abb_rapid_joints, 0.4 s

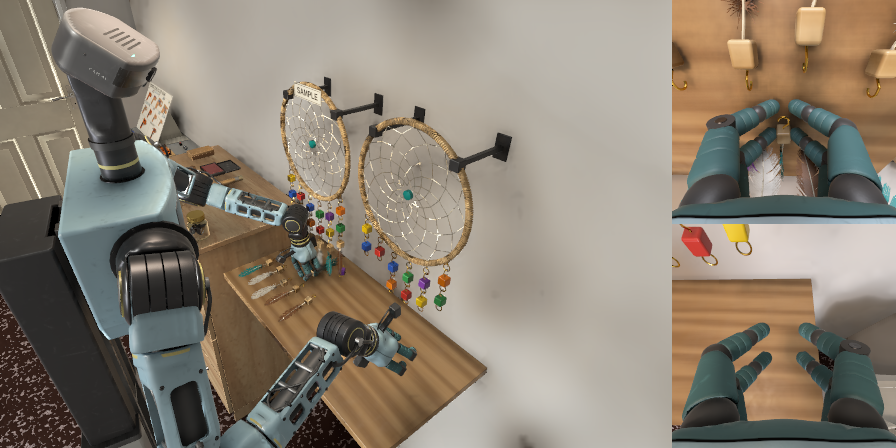R joints -11 34 -11 125 17 -59 108, 484 -231 160, 70 13 -70, 19 -98 0, 29, tips 19 -22 131, 19 23 131, -19 22 131, -19 -22 131. L joints 29 44 -55 89 44 -71 -42, 470 259 19, 14 2 -99, -18 98 -1, 8, tips 19 12 129, 19 -12 129, -19 -15 131, -19 14 131. Torso joints 866. Base. Camera 100 -715 874, 37 76 -54, 90 -44 -1
T_ROB_R: MoveAbsJ [-11.4,33.7,-10.5,124.7,17.3,-59.3,108.3], vmax, fine, tool0;
T_ROB_R: g_MoveTo 29.2;
T_ROB_R: Set_thumb [18.8,-22.3,131.1];
T_ROB_R: Set_index [18.6,23.0,130.9];
T_ROB_R: Set_middle [-18.6,22.3,131.0];
T_ROB_R: Set_ring [-18.6,-22.3,131.1];
T_ROB_L: MoveAbsJ [28.9,43.8,-54.5,88.7,43.8,-70.8,-41.8], vmax, fine, tool0;
T_ROB_L: g_MoveTo 8.1;
T_ROB_L: Set_thumb [18.6,12.0,129.5];
T_ROB_L: Set_index [18.6,-12.3,128.6];
T_ROB_L: Set_middle [-18.6,-15.5,131.3];
T_ROB_L: Set_ring [-18.6,14.3,131.2];
Set_torso [866.0];
Set_base [0.0,0.0,0.0];

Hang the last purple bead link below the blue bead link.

T_ROB_R: MoveAbsJ [-11.4,33.7,-10.5,124.7,17.4,-59.3,108.3], vmax, fine, tool0;
T_ROB_R: Set_index [18.6,23.5,130.9];
T_ROB_R: Set_middle [-18.6,21.7,131.1];
T_ROB_R: Set_ring [-18.6,-21.8,131.2];
T_ROB_L: MoveAbsJ [32.4,34.6,-57.5,85.1,39.6,-73.9,-39.7], vmax, fine, tool0;
T_ROB_L: g_MoveTo 0.0;
T_ROB_L: Set_thumb [18.6,-5.7,120.3];
T_ROB_L: Set_index [18.6,12.3,114.2];
T_ROB_L: Set_middle [-18.6,17.9,111.8];
T_ROB_L: Set_ring [-18.6,-18.5,111.8];
Set_base [0.1,-0.1,0.0];
